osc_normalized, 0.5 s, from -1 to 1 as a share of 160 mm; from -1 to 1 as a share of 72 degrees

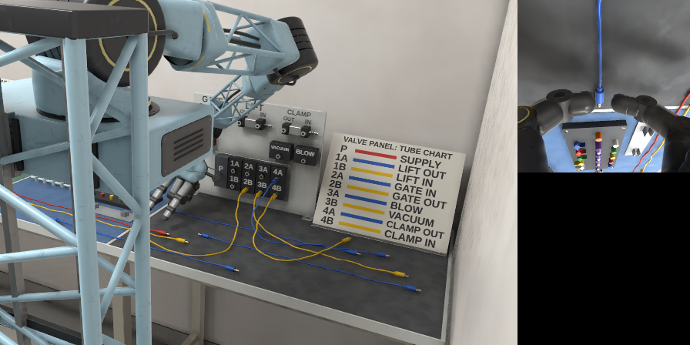R 756 278 884, -9 27 -96, -100 2 10, 16, tips 0 -21 158, 30 124 157, 0 18 160, -30 124 157. Camera -487 -442 1528, 88 33 -34, 37 -93 6

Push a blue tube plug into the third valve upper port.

[0.003, -0.001, -0.170, 0.004, -0.002, -0.006, 0.81, 0.000, -0.005, 0.009, 0.000, 0.015, -0.014, 0.000, 0.022, 0.015, 0.000, 0.018, -0.015]
